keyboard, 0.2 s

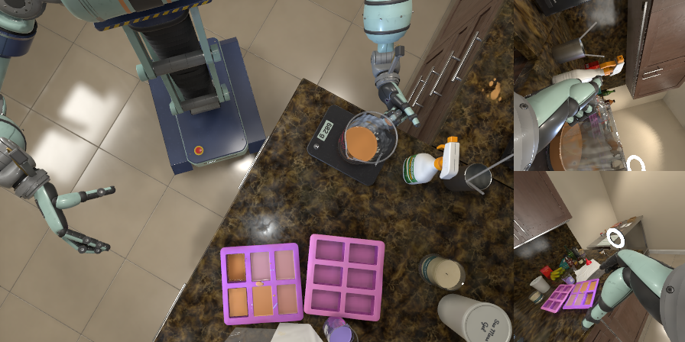R -308 723 -24, 87 49 -5, -4 -4 -100, 96, tips 15 -12 123, 21 106 124, 4 106 125, -13 107 122. L 342 883 207, -58 -30 -76, -76 -15 63, 0, tips 54 -100 78, 22 -39 59, 5 -42 59, -12 -40 55. Camera 1921, 1 99 10, 100 -1 0

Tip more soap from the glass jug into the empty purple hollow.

L> r1 middle 0 0 -1
